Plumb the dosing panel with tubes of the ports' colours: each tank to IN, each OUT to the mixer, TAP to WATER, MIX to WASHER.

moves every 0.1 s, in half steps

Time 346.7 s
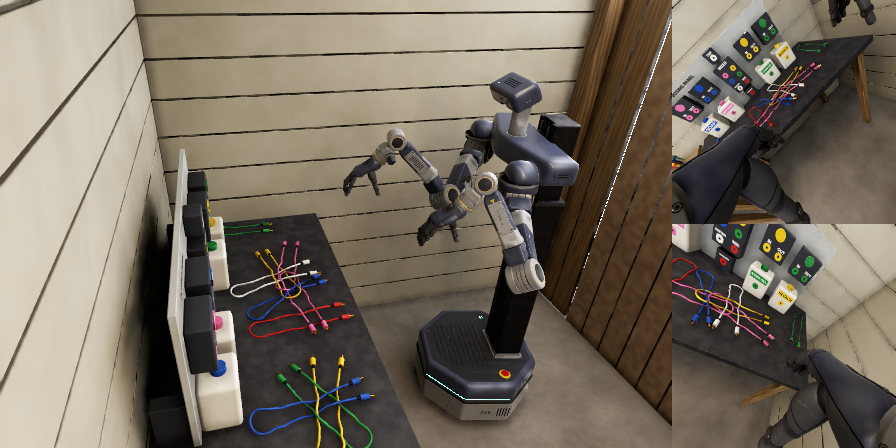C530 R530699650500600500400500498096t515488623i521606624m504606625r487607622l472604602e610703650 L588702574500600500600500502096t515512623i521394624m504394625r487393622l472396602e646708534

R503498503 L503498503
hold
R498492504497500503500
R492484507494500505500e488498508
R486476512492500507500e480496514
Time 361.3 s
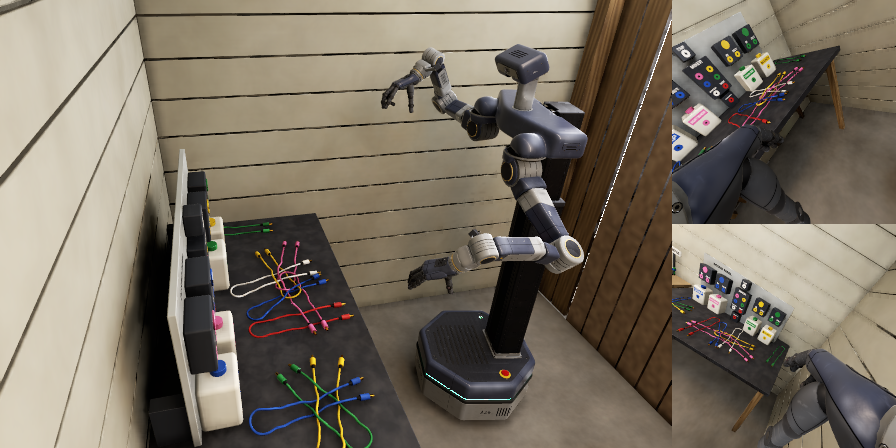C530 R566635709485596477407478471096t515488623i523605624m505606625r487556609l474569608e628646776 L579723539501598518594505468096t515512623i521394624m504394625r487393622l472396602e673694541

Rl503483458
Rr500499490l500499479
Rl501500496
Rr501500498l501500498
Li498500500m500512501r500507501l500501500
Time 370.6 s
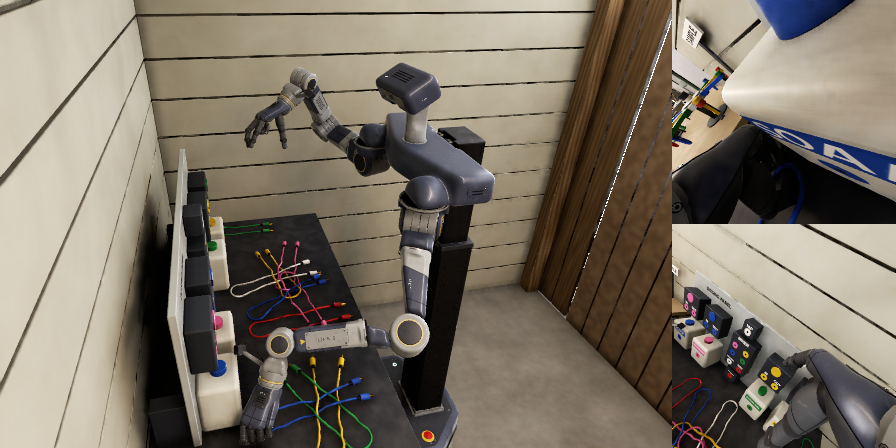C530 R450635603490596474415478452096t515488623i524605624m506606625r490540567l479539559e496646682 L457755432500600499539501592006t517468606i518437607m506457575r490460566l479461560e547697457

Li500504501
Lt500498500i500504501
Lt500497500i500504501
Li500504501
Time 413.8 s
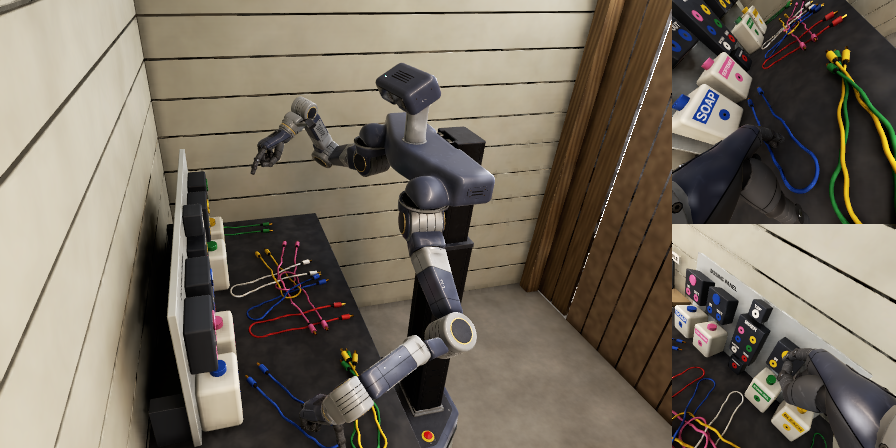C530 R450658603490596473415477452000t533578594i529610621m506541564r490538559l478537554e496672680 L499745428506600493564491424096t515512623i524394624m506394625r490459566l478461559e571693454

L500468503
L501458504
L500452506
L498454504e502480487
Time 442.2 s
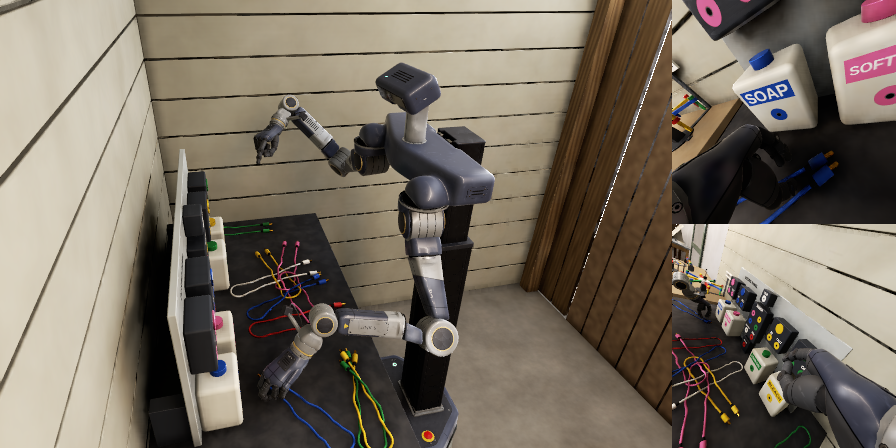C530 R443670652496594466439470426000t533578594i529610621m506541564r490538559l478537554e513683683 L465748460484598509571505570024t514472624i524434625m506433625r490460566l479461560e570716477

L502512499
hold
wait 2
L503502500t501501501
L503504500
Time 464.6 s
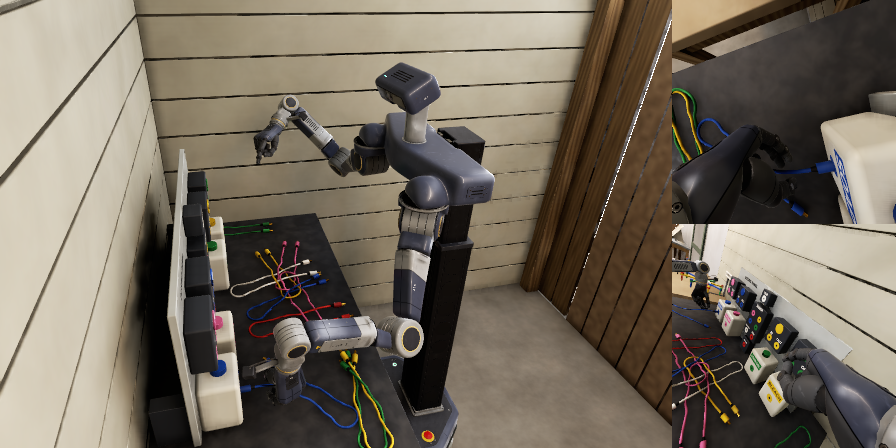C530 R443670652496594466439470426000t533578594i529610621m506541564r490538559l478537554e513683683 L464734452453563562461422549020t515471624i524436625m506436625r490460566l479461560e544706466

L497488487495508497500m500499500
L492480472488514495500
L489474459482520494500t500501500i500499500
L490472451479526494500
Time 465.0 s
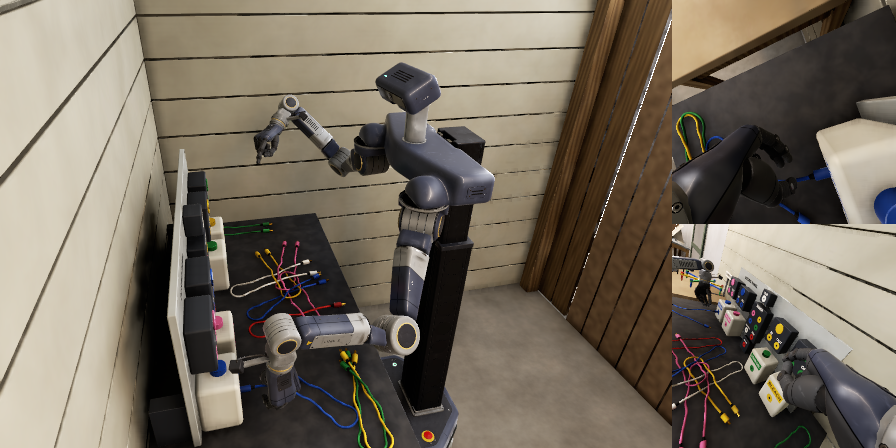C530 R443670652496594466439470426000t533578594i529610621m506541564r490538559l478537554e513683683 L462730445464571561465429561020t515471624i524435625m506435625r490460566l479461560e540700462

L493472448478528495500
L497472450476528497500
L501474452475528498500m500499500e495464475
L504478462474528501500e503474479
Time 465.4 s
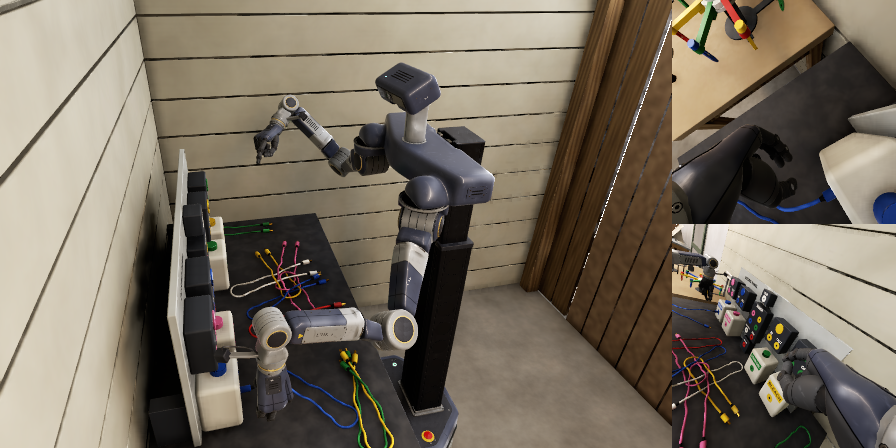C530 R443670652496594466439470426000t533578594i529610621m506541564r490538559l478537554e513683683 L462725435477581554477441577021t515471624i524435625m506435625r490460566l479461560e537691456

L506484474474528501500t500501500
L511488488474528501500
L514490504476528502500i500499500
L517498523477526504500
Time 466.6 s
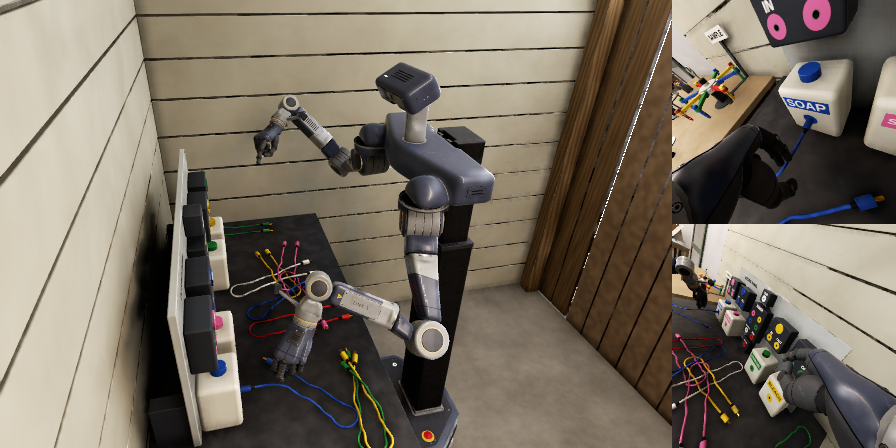C530 R443670652496594466439470426000t533578594i529610621m506541564r490538559l478537554e513683683 L472731462487598514538492592024t515472624i524434625m506433625r490460566l479461560e561709468

L508530583485524513500e536532543
L501528565488518510500e526522533
L496526551492512507500
L495520534497508503500
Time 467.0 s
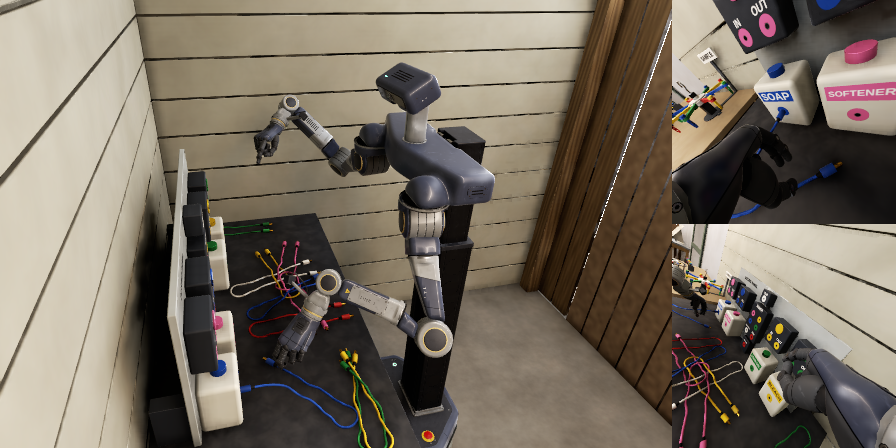C530 R443670652496594466439470426000t533578594i529610621m506541564r490538559l478537554e513683683 L471737478480598506551505586024t515472624i524434625m506433625r490460566l479461560e567715475

L497512518
hold
L503502500
hold
L502500499
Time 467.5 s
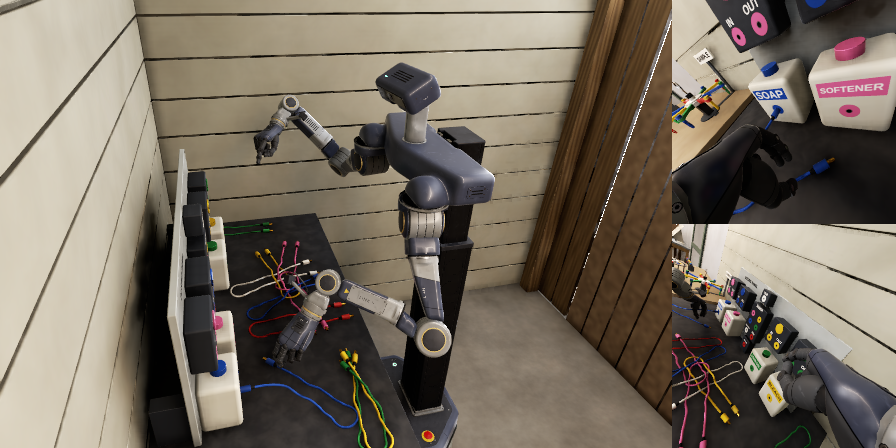C530 R443670652496594466439470426000t533578594i529610621m506541564r490538559l478537554e513683683 L471738480480598506552505585024t515472624i524434625m506433625r490460566l479461560e566715476

Lt500499500
L494504502500500503500t500501500m500501500
L488512508t500499500m500501500
L480520514t499500500i500501500
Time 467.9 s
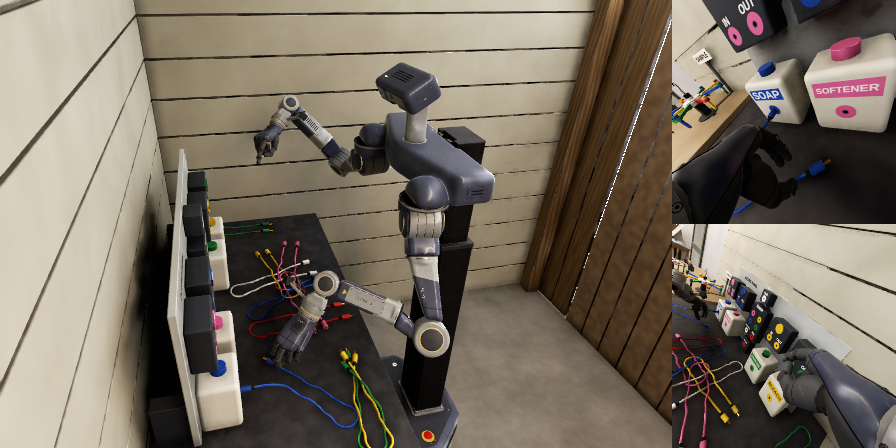C530 R443670652496594466439470426000t533578594i529610621m506541564r490538559l478537554e513683683 L469740481479598506552506585023t515472624i524434625m506434625r490460566l479461560e566716477

L473526515500500503500t500499500
L472528516501502504500
L478526514
L487524509500500503500
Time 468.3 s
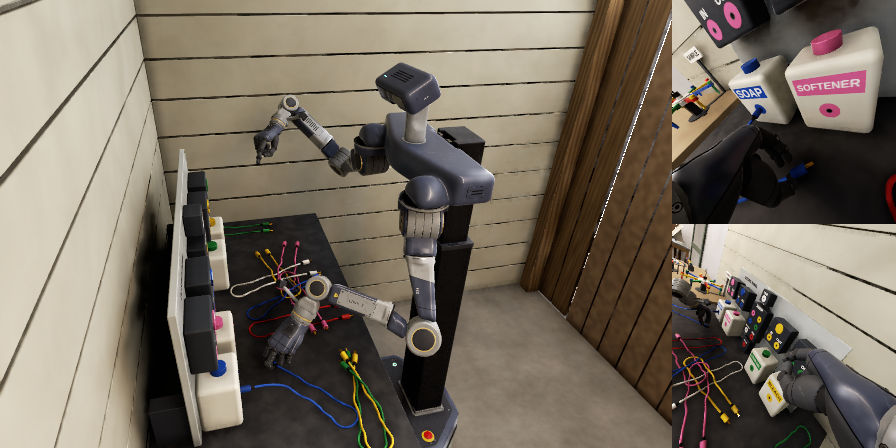C530 R443670652496594466439470426000t533578594i529610621m506541564r490538559l478537554e513683683 L463746485478597507553506585022t515471624i524435625m506434625r490460566l479461560e562717479

L495522504t500501500
L500516500
L502508499e499498496
L503504500
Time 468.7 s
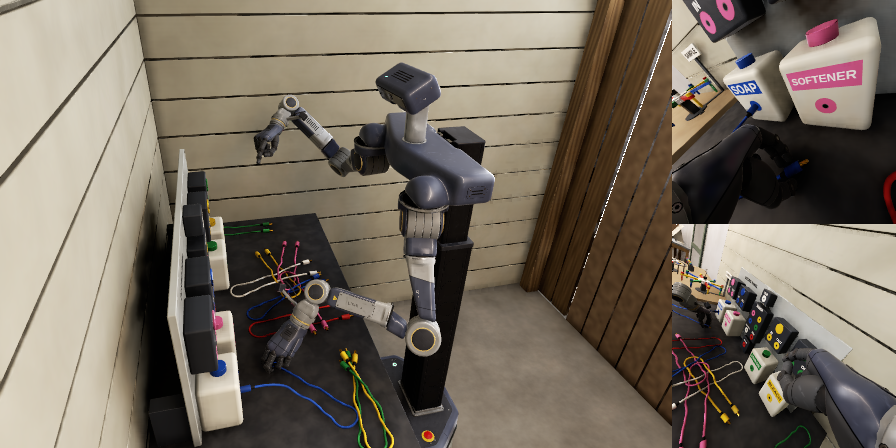C530 R443670652496594466439470426000t533578594i529610621m506541564r490538559l478537554e513683683 L462749485477597506553507585023t515472624i524435625m506434625r490460566l479461560e562718480

hold
L502502499
Lt500497500i500503500m500504500
Lt500496500i500504500m500505500
Li500504500m500505500
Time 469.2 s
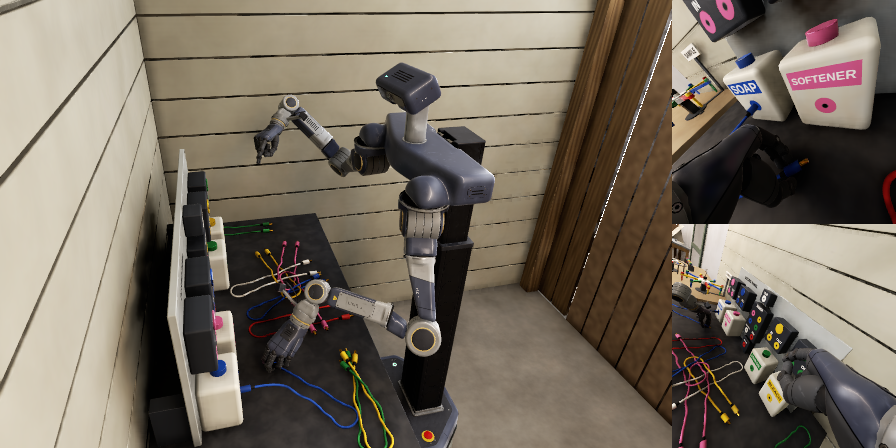C530 R443670652496594466439470426000t533578594i529610621m506541564r490538559l478537554e513683683 L462749485477597507553507585017t515470624i524438625m506438625r490460566l479461560e562718480

Lt500496500i500504500m500505500
Lt500496500i500504500m500505500
Lt500496500i500505500m500505500
Lt500501500i500499500m500505500
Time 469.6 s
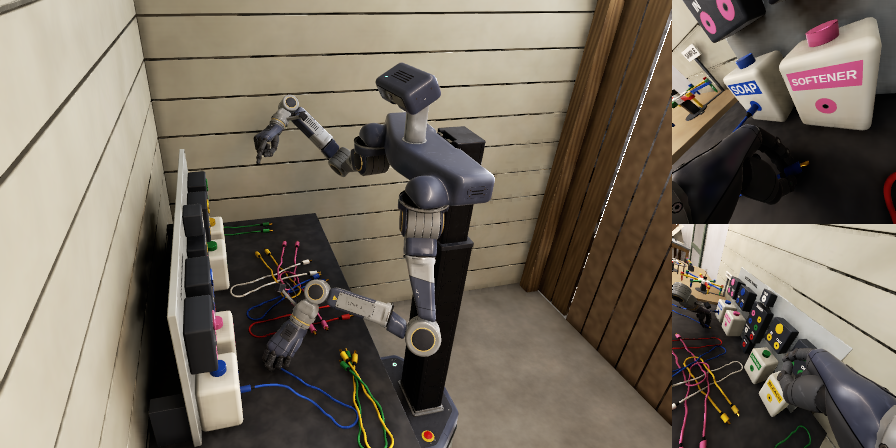C530 R443670652496594466439470426000t533578594i529610621m506541564r490538559l478537554e513683683 L462749485477597506553507585011t515468625i524441626m506442626r490460566l479461560e562718480

Lt500496499i499502499m500502499
Lt501487496i499506498m500504497r500499498l500499498
Lt502479493i498510497m499507496r500500497l500500497
Lt502478492i498510497m499509496r500500497l501500497
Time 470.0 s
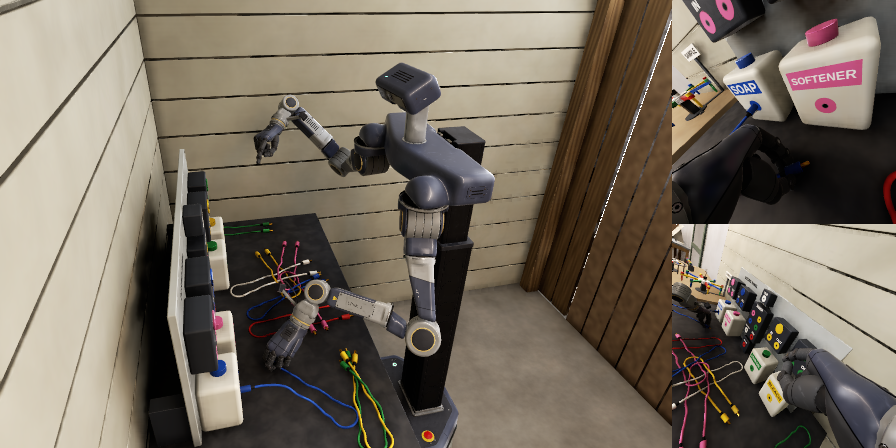C530 R443670652496594466439470426000t533578594i529610621m506541564r490538559l478537554e513683683 L462749485477597506553507585009t515466624i524441625m506443625r490460564l479461557e562718480

L502496499i498511496r500500497l501500497
L502490499r500500497
L502478499m500510496r500500497l500500498
L504466499t502479492r500500497l500500498
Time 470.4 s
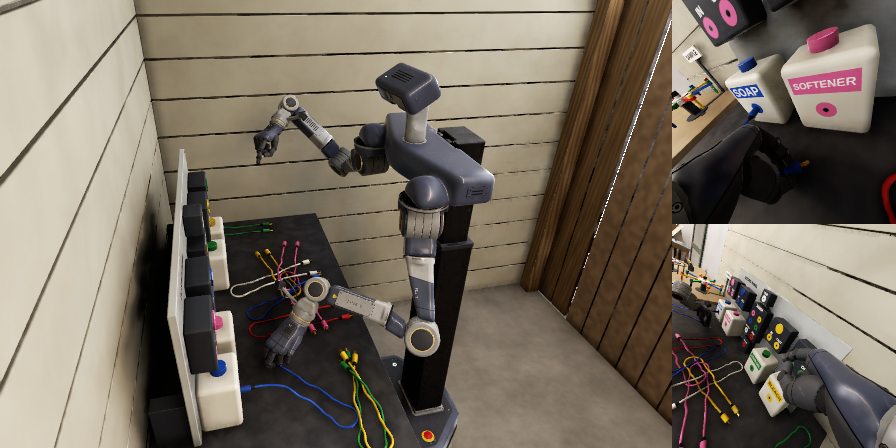C530 R443670652496594466439470426000t533578594i529610621m506541564r490538559l478537554e513683683 L462746485477597507553507585008t515465624i524441625m506443625r490460561l479461555e561718479

L504456499
L503450500m499510495r500499497l500499498
L502458499t502482494i498510497m499509496l500499498e480490483
L502470499t501485495i498508497m499507496
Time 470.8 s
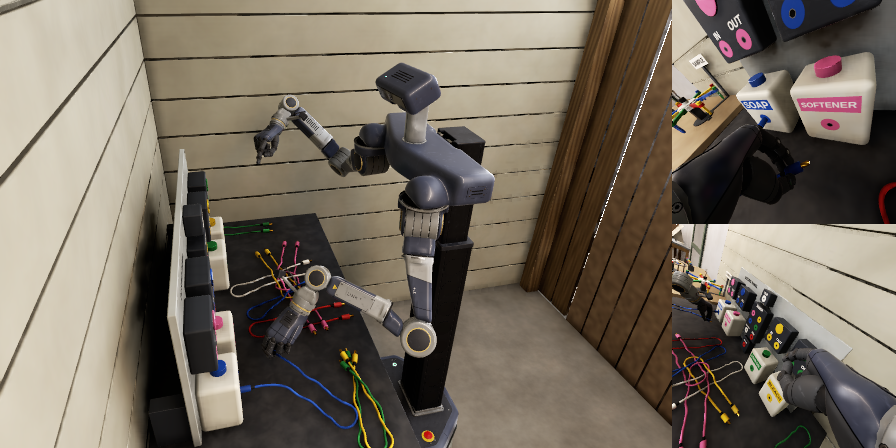C530 R443670652496594466439470426000t533578594i529610621m506541564r490538559l478537554e513683683 L462737485477597506553507585008t515466624i524441626m506443625r490459558l479460552e558716477

Lr499499499l500499499
L502494499i499509497
Lr500499499l500499499
hold
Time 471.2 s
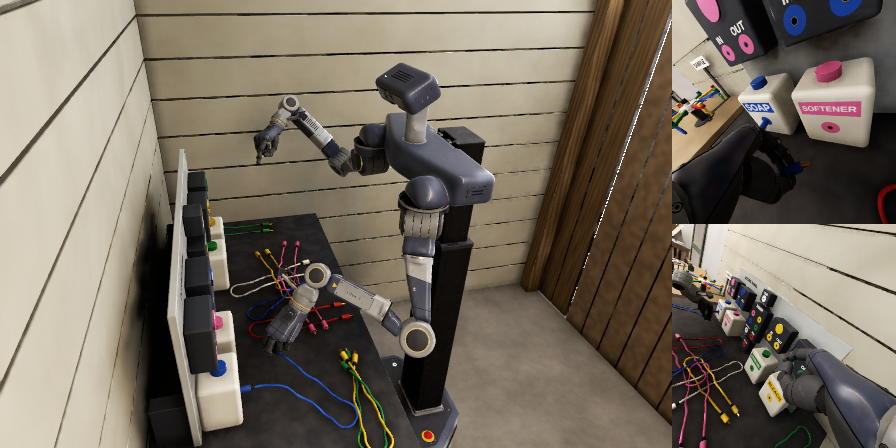C530 R443670652496594466439470426000t533578594i529610621m506541564r490538559l478537554e513683683 L462736485477597506553507585008t515466624i524442626m506443625r490458557l478459551e557716476

L503500500
L500492497r500499499
L499478493
L500456487502498499500
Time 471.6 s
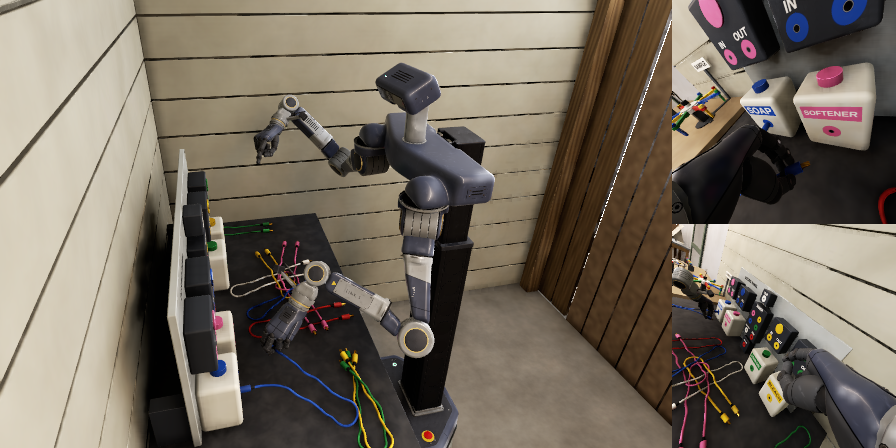C530 R443670652496594466439470426000t533578594i529610621m506541564r490538559l478537554e513683683 L462733484477597507553507585008t515466624i524442626m506443625r490458556l478459551e556715475

L500430482504496499500e460474469
L504410483506492498500e446464462
L512400487509488495500e438458464
L518406493512488495500t501483495m500508497e440458470
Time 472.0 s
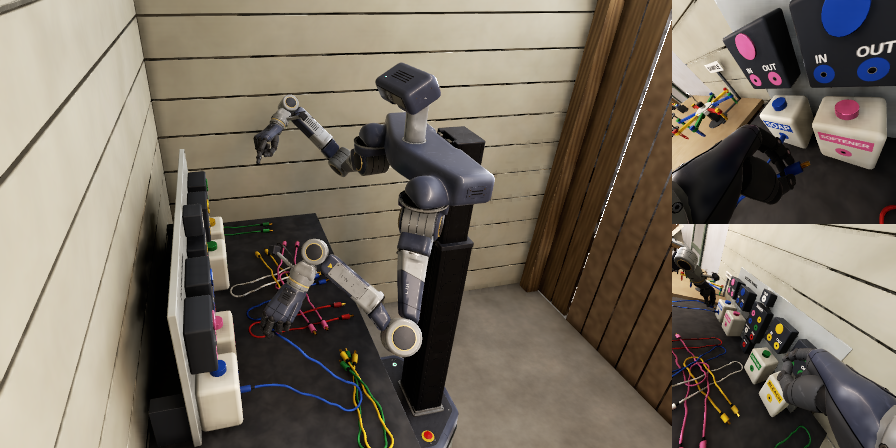C530 R443670652496594466439470426000t533578594i529610621m506541564r490538559l478537554e513683683 L463713481479597511547501589008t515466624i524442626m506443625r490457556l478459551e545708468

L519426497510488497500t502481493i498510496m499509496e452464478
L518440500507490496500t502479492i497511496m499510495e461458473
L516444500507490496500t502478492m499511495e475416437
L520438499510488497500e489364407
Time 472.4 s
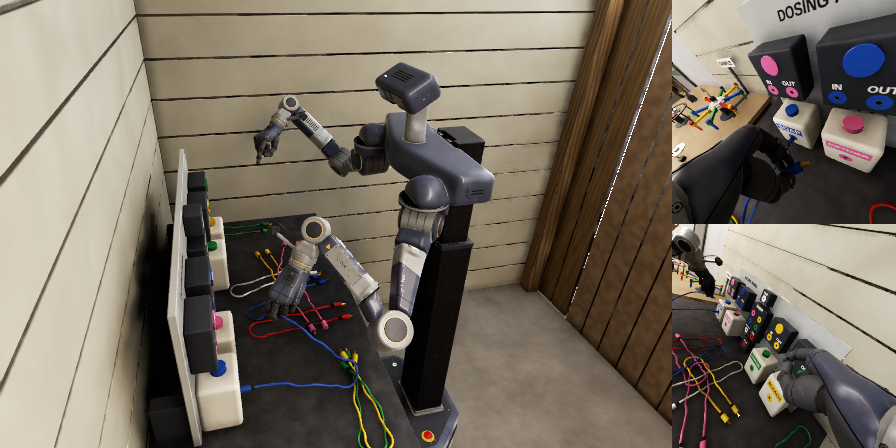C530 R443670652496594466439470426000t533578594i529610621m506541564r490538559l478537554e513683683 L466701482480597515540495591008t515465624i524442626m506443625r490457556l478459551e536696460

L528430499512486495500i498512496e500344413
L534424505515484495500e503348439
L534418513517480496500e507354459
L533420517522476495500e513366475
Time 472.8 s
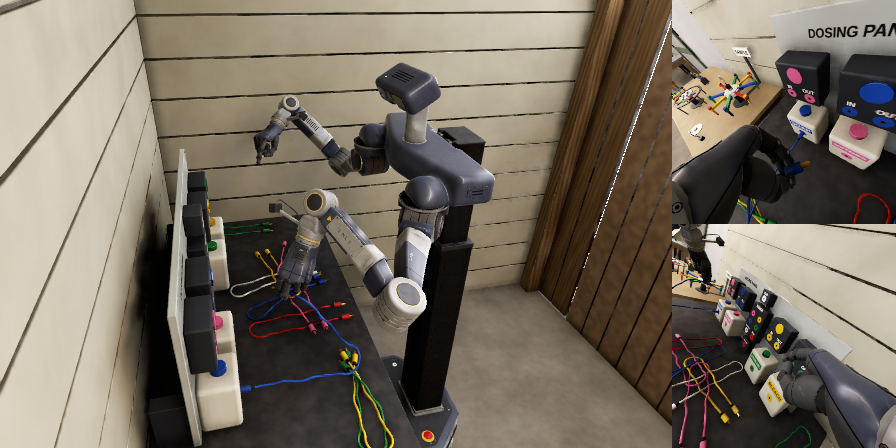C530 R443670652496594466439470426000t533578594i529610621m506541564r490538559l478537554e513683683 L472684483480596522528484595008t515465624i524442626m506443626r490457556l478459551e537663445

L526434518525474495500
L516456518526472496500
L499486517526472496500e511442498
L480510514524474498500e513446500
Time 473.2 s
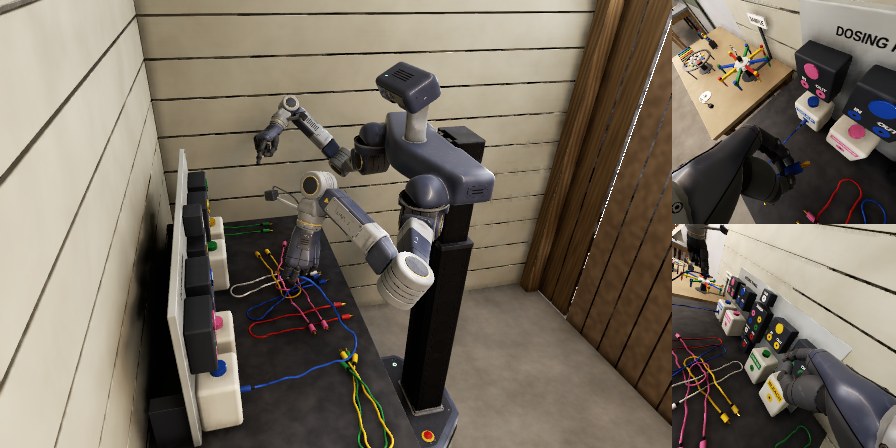C530 R443670652496594466439470426000t533578594i529610621m506541564r490538559l478537554e513683683 L474675489477590536505465593008t515465624i524442626m506443626r490457556l478459551e538646444

L465534509524474500500e504474502
L451552505524472503500e497486503
L442562497522474505500e485506505
L434562491520476504500e479528503
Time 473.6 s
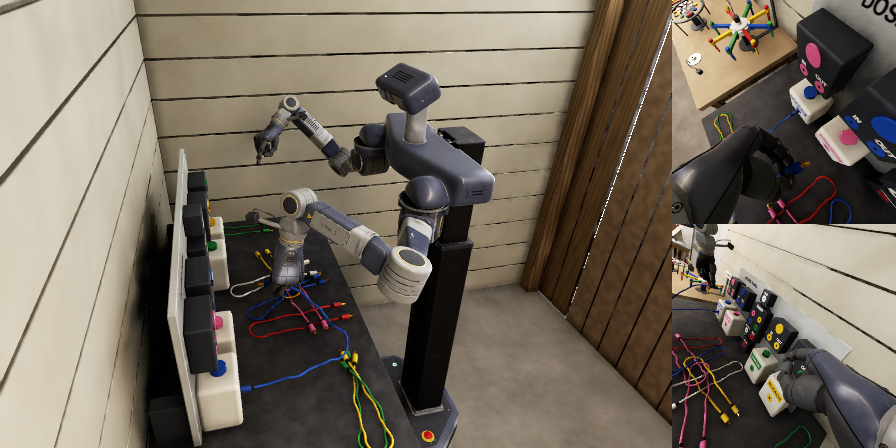C530 R443670652496594466439470426000t533578594i529610621m506541564r490538559l478537554e513683683 L462686490467583545488449585008t515465624i524442626m506443626r490457556l478459551e538643445

L434558485520478504500e471538506
L440546483517480504500
L449530480512486505500
L457520481507490505500e477536510
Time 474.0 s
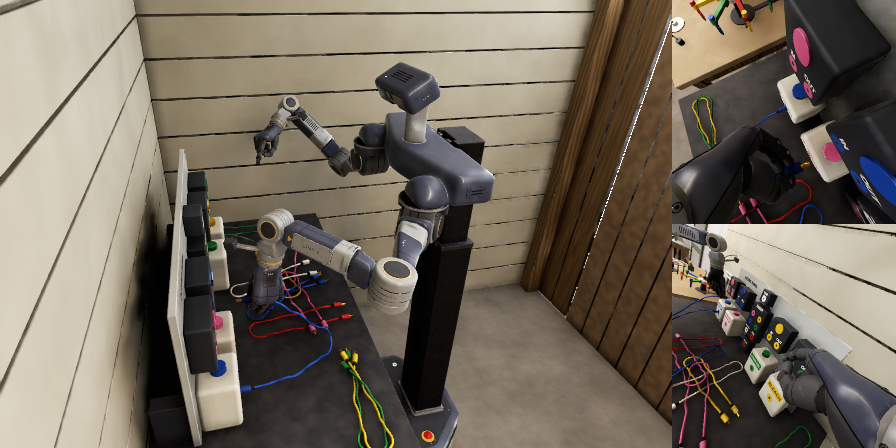C530 R443670652496594466439470426000t533578594i529610621m506541564r490538559l478537554e513683683 L450695487459577549480440577008t515465624i524442626m506443626r490457556l478459551e532651446

L464510483504494502500e477524510
L473502487503496500500
L482498489
L492498494
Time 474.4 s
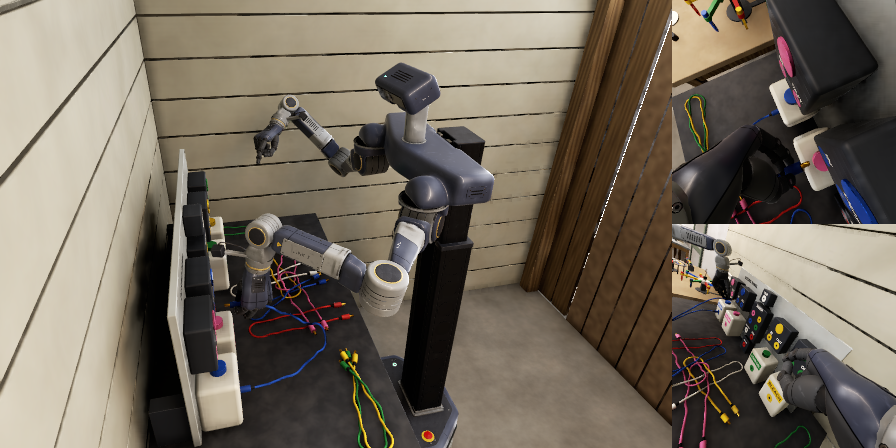C530 R443670652496594466439470426000t533578594i529610621m506541564r490538559l478537554e513683683 L443696483457575550477438575008t515465624i524442626m506443626r490457556l478459551e529654447

hold
L502498499
hold
hold
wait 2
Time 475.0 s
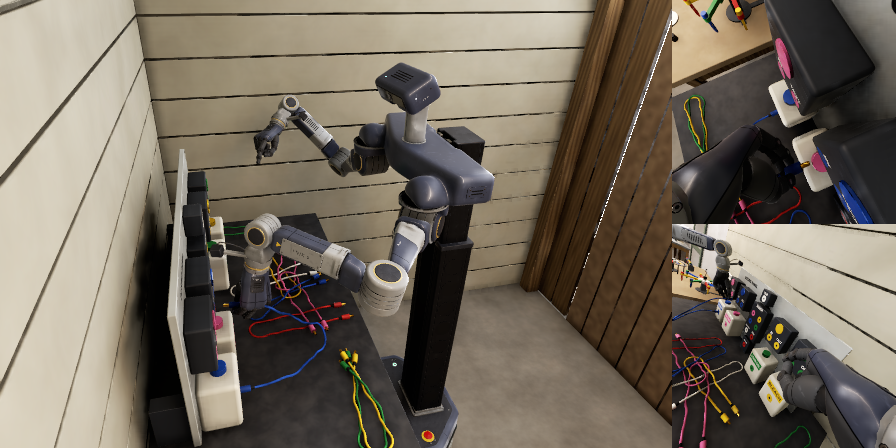C530 R443670652496594466439470426000t533578594i529610621m506541564r490538559l478537554e513683683 L442696483457575550477438575008t515465624i524442626m506443626r490457556l478459551e528654448

L497498497
L490498495
L484498493
L481498493
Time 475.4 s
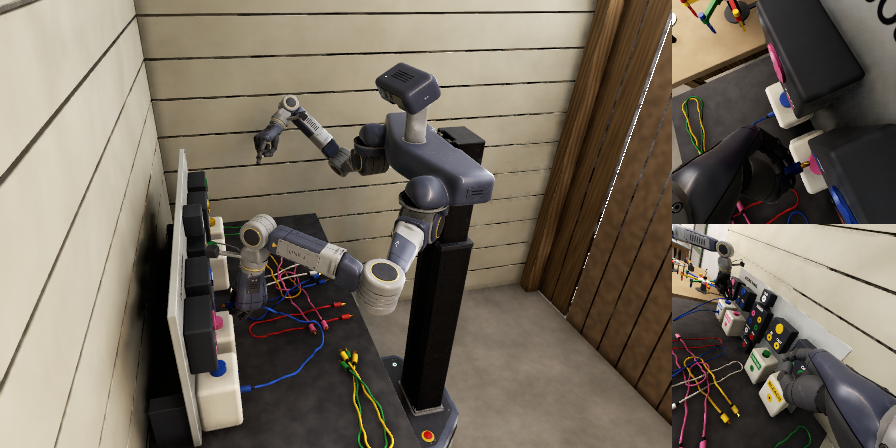C530 R443670652496594466439470426000t533578594i529610621m506541564r490538559l478537554e513683683 L439696482457575550477438575008t515465624i524442626m506443626r490457556l478459551e527654448

L482498494
L488498495
L492496497502502496500
L492492497502502490500
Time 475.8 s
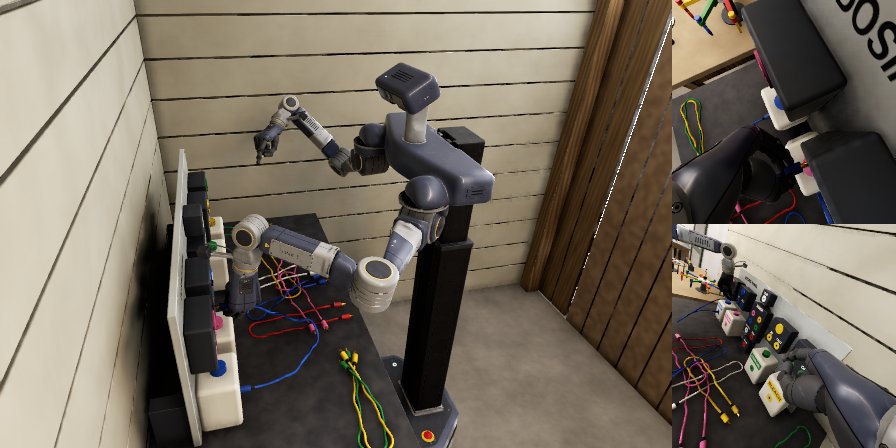C530 R443670652496594466439470426000t533578594i529610621m506541564r490538559l478537554e513683683 L436696481460576551476438575008t515465624i524442626m506443626r490457556l478459551e524653450

L492492497501502489500
L490492498502502490500
hold
hold
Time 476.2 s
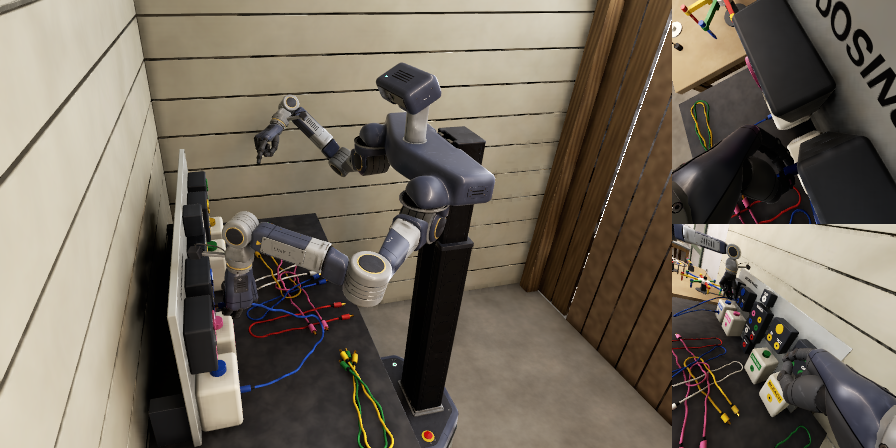C530 R443670652496594466439470426000t533578594i529610621m506541564r490538559l478537554e513683683 L436695481465578552473439574008t514465624i524442626m506443626r490457556l478459551e519652452

L496498498
hold
hold
L489496499t504474489i498514494m499513493
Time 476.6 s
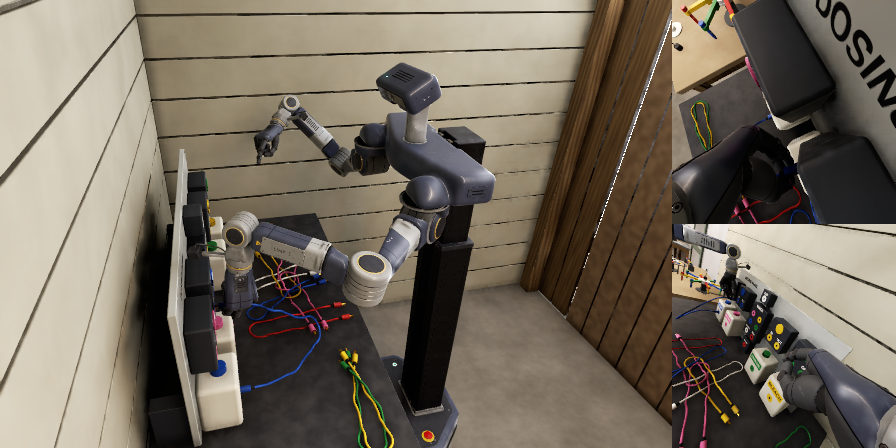C530 R443670652496594466439470426000t533578594i529610621m506541564r490538559l478537554e513683683 L436695481465578552473439574008t514465624i524442626m506443626r490457556l478459551e519652452

L482494500t505465483i497519492m499518491
L476494500t506464482m499519490
L472492501t506464482i495519492e476488515
L466492503t508464482m501520489e479488515
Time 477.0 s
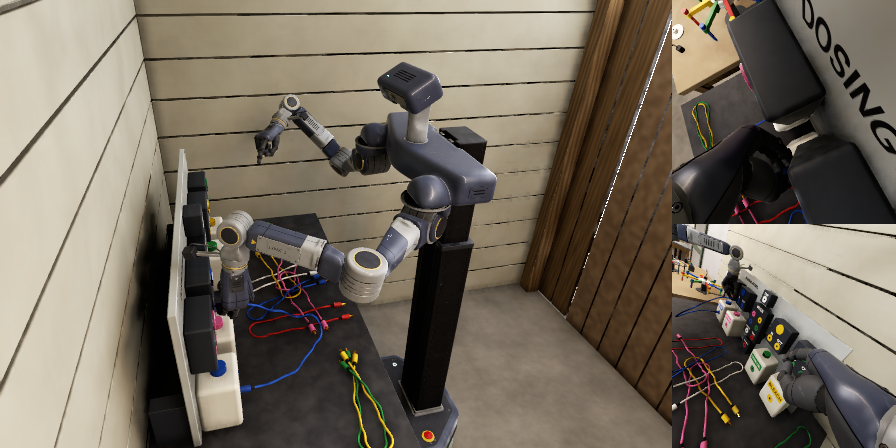C530 R443670652496594466439470426000t533578594i529610621m506541564r490538559l478537554e513683683 L434694480466579552472439574006t512463624i526443625m505442626r490457556l478459551e517651454

L463492503
hold
L471498503
L499510511t505484491i498512494m499519490
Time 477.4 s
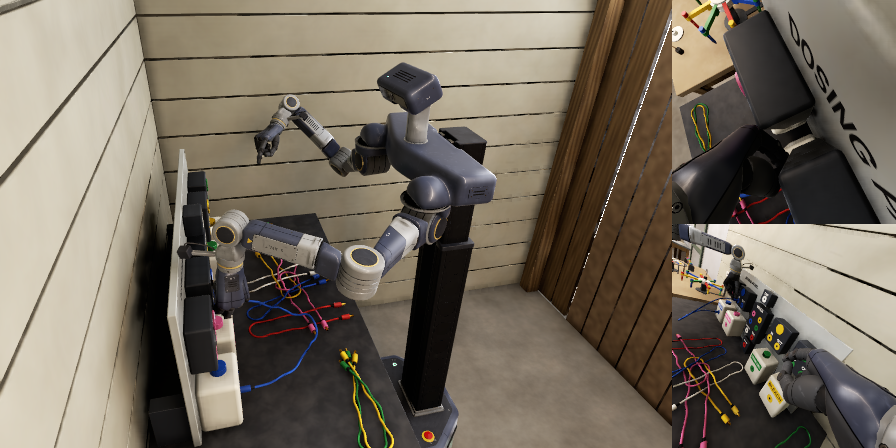C530 R443670651496594466439470426000t533578594i529610621m506541564r490538559l478537554e513683683 L431693479465579551472439575000t513449619i522450623m506444625r490457556l478459551e515649455

L515510514503502503500t505487493i499509496m499516492r499500500
L519510513t504493497i499505498m499512494r500501502l500501501
L519508513t502506503i500497501m499503498r500501504l501501503
L515504511t501520505i502488502m501492500r500502508l501502507
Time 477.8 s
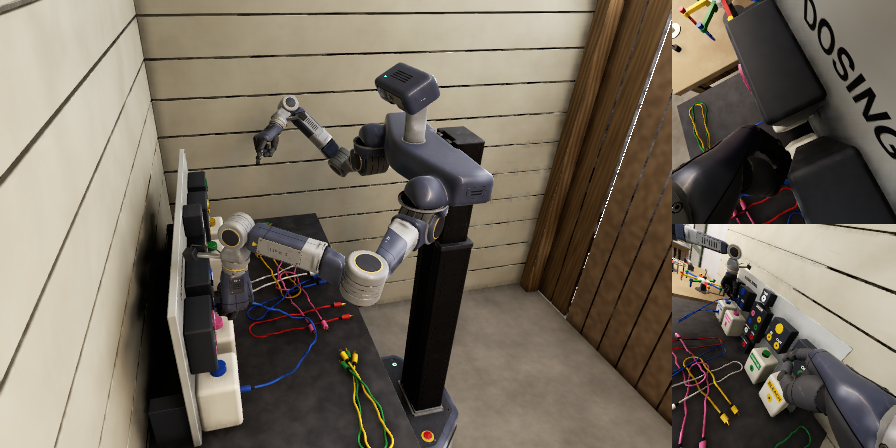C530 R442670652496594466439471426000t533578594i529610621m506541564r490538559l478537554e513683683 L434695479465578552473439574000t514449619i523448624m506444625r490458558l478459552e518651453

Lt501521505i501488501m500491500r500501505l500501505
Lt501523505m500493500l500501503
Lt500524505r500500502l500500502
Lt499525505
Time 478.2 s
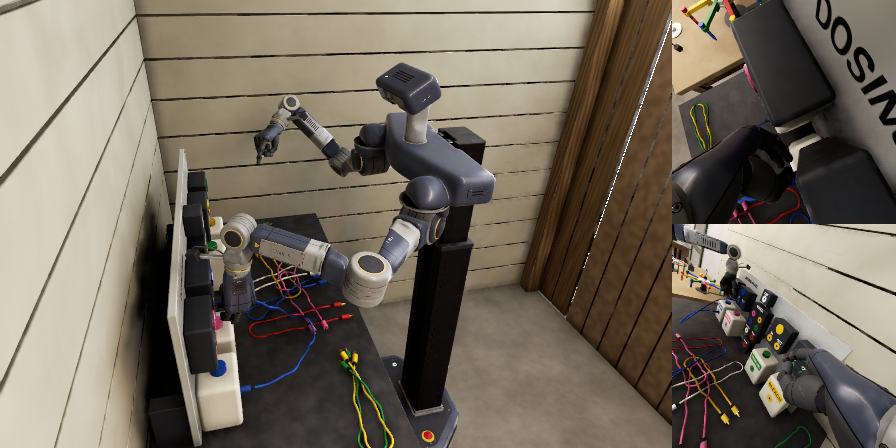C530 R443670652496594466439470426000t533578594i529610621m506541564r490538559l478537554e513683683 L435695479465578552473439574005t516457620i524436625m506436625r490460563l478461557e519651452

Lt499526506r500500502
L500496516500502503500t498528506r500500502l500500502
L505494515t498529506
L519488516500502506500t498530505
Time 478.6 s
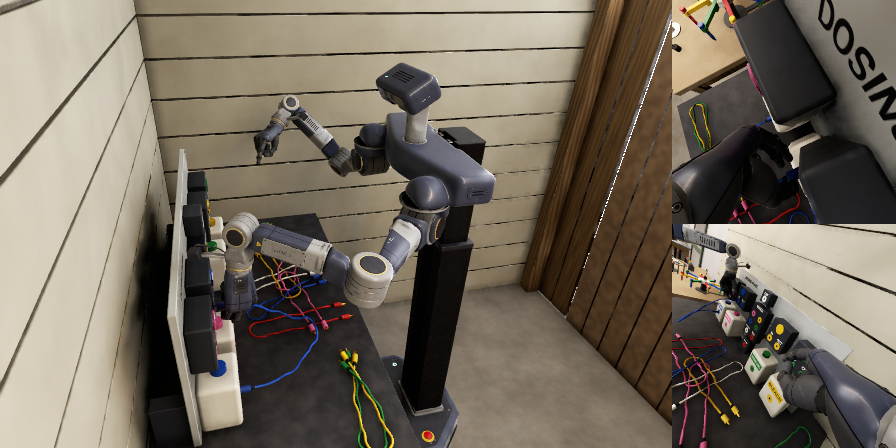C530 R443670652496594466439471426000t533578594i529610621m506541564r490538559l478537554e513683683 L436694480464578552474438574030t515481626i524436625m506436625r490460566l478461560e520651452

L534484505495498510500t499507501
L539480496496496511500t500489499e540490479
L532484491497498508500t501484498e530492485
L520492493e513496494
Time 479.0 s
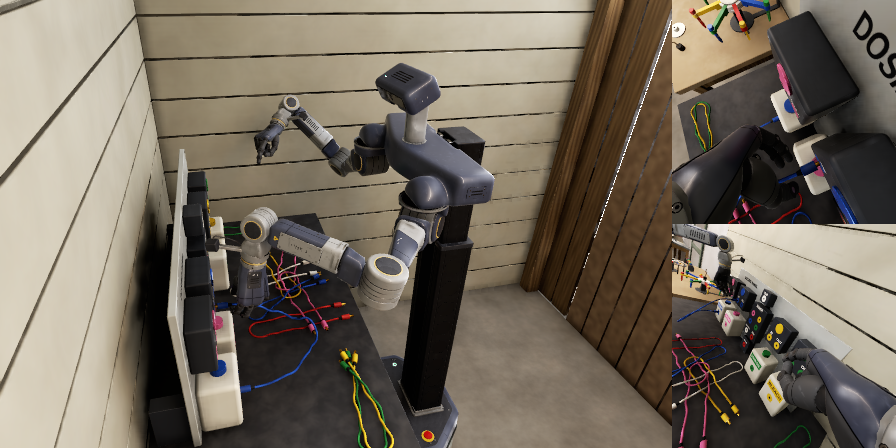C530 R443670652496594466439470426000t533578594i529610621m506541564r490538559l478537554e513683683 L442691480458577549477439576025t515476625i524436625m506436625r490460566l478461560e528650448

L507498499501500502500t500494499
hold
hold
hold
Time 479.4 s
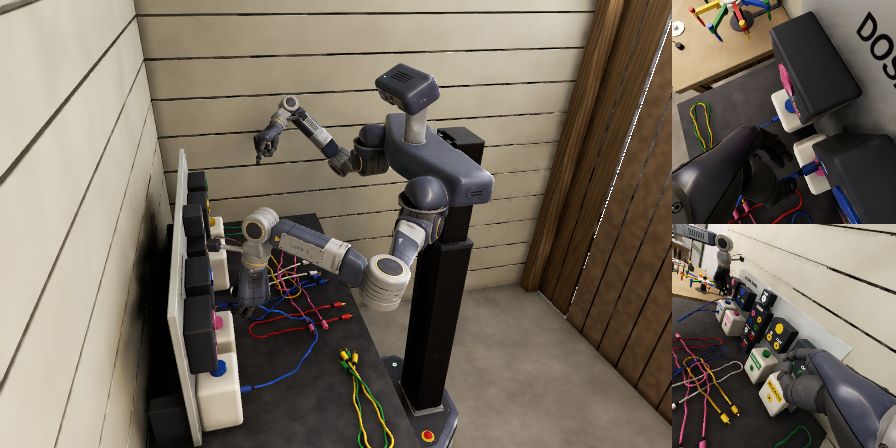C530 R443670652496594466439470426000t533578594i529610621m506541564r490538559l478537554e513683683 L442691480458576549477439576020t515470624i524436625m506436625r490460566l478461560e529650447

Lm500501500
L501502502502494496500t500497499i499501500m500502499l501500499
L500508506503488492500t501489497i499504499m500505498r500500498l501500498
L496512511504482489500t501495499i499501500m500502499r499500500l501500500
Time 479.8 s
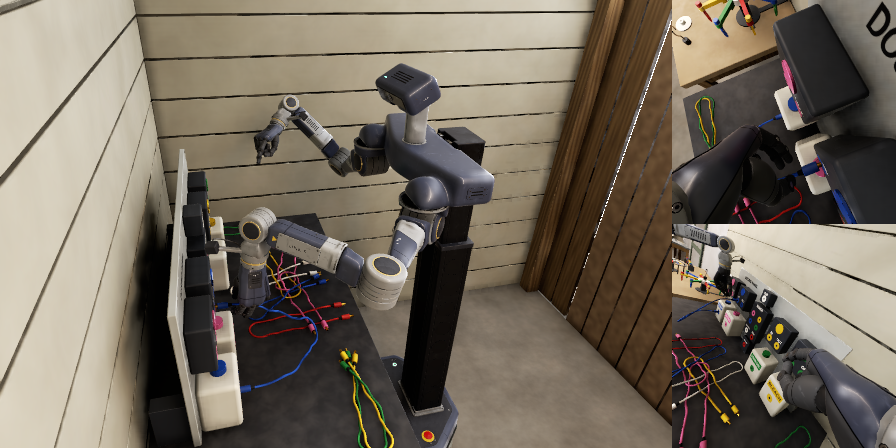C530 R443670652496594466439470426000t533578594i529610621m506541564r490538559l478537554e513683683 L442692480458577548470439573011t515465623i523438625m506439624r490460565l479461559e527650448

L495514515505478488500t502485495i499507498m500507497r500500498l500500499
L493514514507482489500t499505502i500500501m500498502r500500501l500500501
L492512509503486492500t500495498i500503499m500503499r500500499l500500499
L494508505502492496500t499510503i501497501m500496502r500500501l500500501
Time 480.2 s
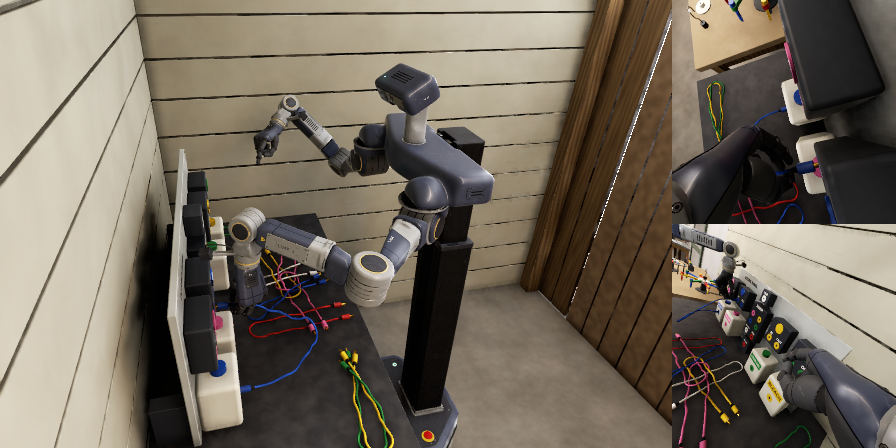C530 R443670652496594466439470426000t533578594i529610621m506541564r490538559l478537554e513683683 L440695483458579545456439566005t516461622i523441624m506441624r490460565l479461559e521651451

L494506502r500500501
Lm500496502
hold
hold
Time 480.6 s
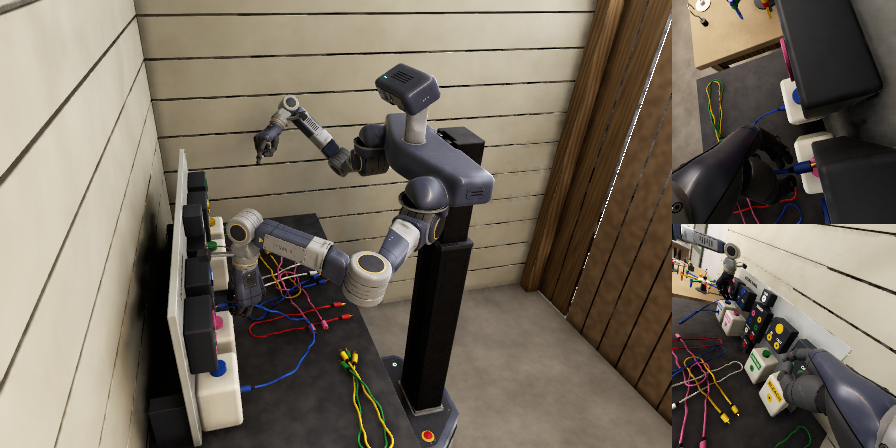C530 R443670652496594466439470426000t533578594i529610621m506541564r490538559l478537554e513683683 L439696483458579545456439566015t515468624i524438625m506437626r490460566l479461560e520651452

Lt500495500i500504500m500505500
hold
Lt500495500i500504500m500506499
Lt500496500i500504500m500507499
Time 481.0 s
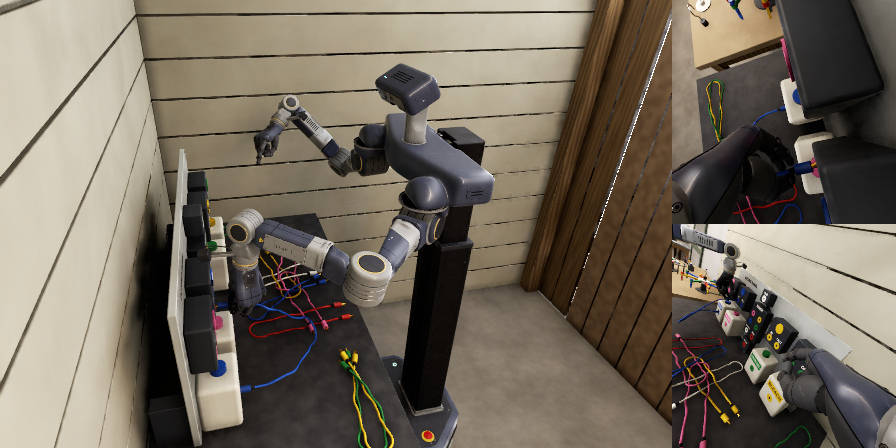C530 R443670652496594466439470426000t533578594i529610621m506541564r490538559l478537554e513683683 L439696483458579545456439566007t515464624i524442625m506441626r490460566l479461560e520651452

Lt500496500i500504500m500506499
Lt500501500i500504500m500506499
Li500505500m500502499
Li500505500
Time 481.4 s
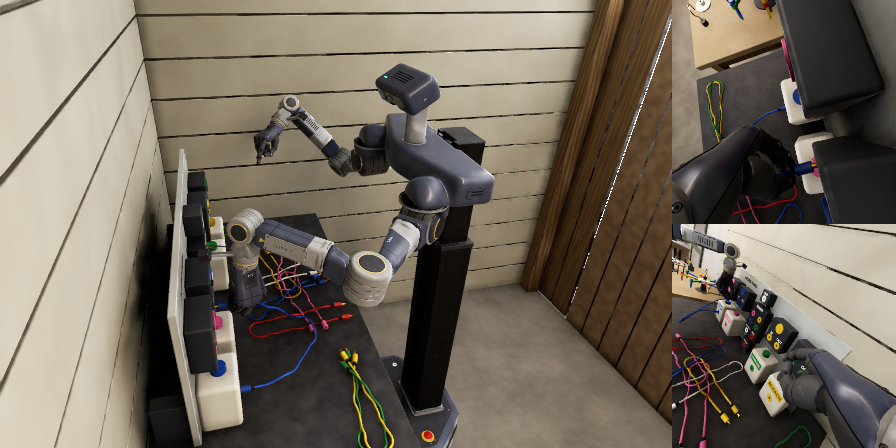C530 R443670652496594466439470426000t533578594i529610621m506541564r490538559l478537554e513683683 L439696483458579545456439566005t515465625i524447626m506443626r490460566l479461560e520651452

Lt500490497i499502499m500506497
Lr500500498l500500499
Ll500500498
Li499502499r500500498
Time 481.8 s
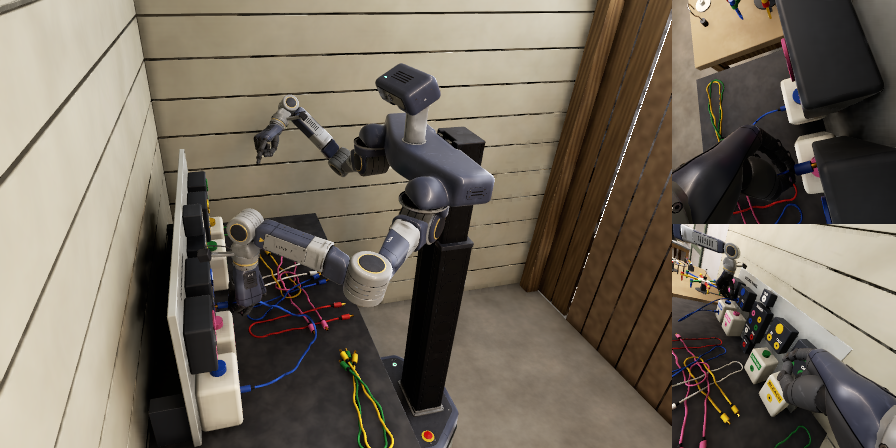C530 R443670652496594466439470426000t533578594i529610621m506541564r490538559l478537554e513683683 L439696483458579545456439566003t516463624i524446625m507444626r490460565l478461559e520651452

Lr500500498l501500498
hold
hold
L496498498
L490496498
